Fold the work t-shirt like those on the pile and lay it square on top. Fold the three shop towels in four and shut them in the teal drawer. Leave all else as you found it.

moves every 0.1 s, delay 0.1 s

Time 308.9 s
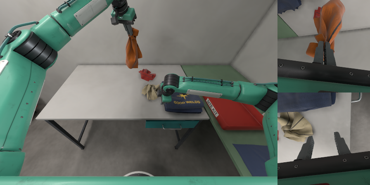C544 R539628365500594534501534406048e625567314 L487543418522587545410500544003e416532331 E500545

R502501489502500500500
R506504479504500500500
R510508468507500500500
R511512461509500500500
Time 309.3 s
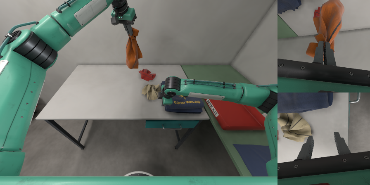C544 R540629361500593537501537407048e628568311 L487543418522587544410500544003e416532331 E500545

R512515459509500500500
R514518461510500500500
R516523464511500500500
R517527469511500500497e515518475
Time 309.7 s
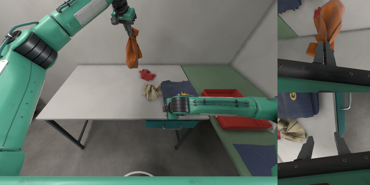C544 R545635345500587550501550413048e636574302 L487543418522587545410500544003e416532331 E500545

R519531479512500500500e514517475
R521535488513500500500
R520538494512500500500
R519540497511500500500
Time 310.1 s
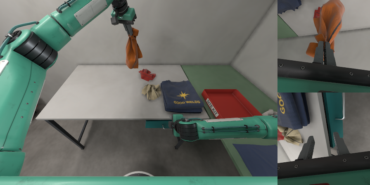C544 R554649336499577564501564423045e643582291 L487543419522587545410500544003e416532331 E500545

R517541498510500500500
R515542497510500500500e499519488
R513542497509500500500e496519492
R511541498509500500500e494521494
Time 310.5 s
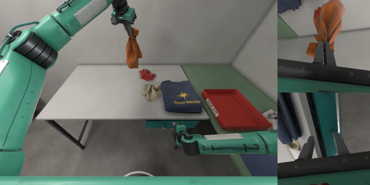C544 R561667335499566575500575434045e644591283 L487543419522587545410500544003e416532331 E500545

R509533499507500500500e493518496
R507524498505500500500
R503512499
hold
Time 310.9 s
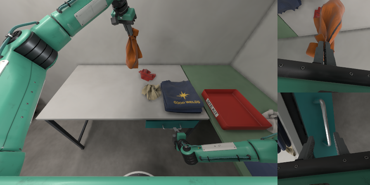C544 R566682334499558582500582442045e642598280 L487543419522587545410500544003e416532331 E500545

hold
R499499499
hold
R499500500
R499505508
R500511516
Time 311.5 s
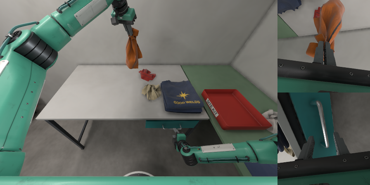C544 R566684334499557582500582443045e642599280 L487543419522587545410500544003e416532331 E500545

R500513520
R499513519500500499500
R499513519
R500513518e490504512
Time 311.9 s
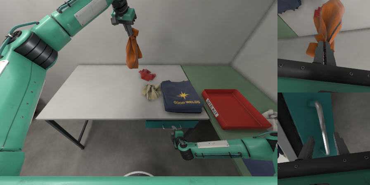C544 R566689342500557582501582443045e639602283 L487543419522587545410500544003e416532331 E500545

R500508511
hold
hold
R499498499500500500460
